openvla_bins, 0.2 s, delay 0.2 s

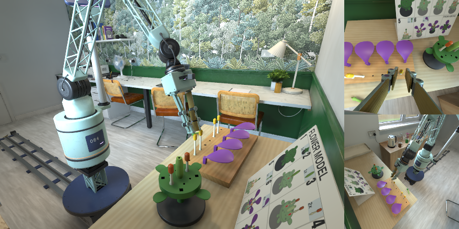R 90 53 756, 31 95 3, -76 27 -59, 28. Camera 493, -4 -93 -37

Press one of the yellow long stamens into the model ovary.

130 139 130 128 128 128 41
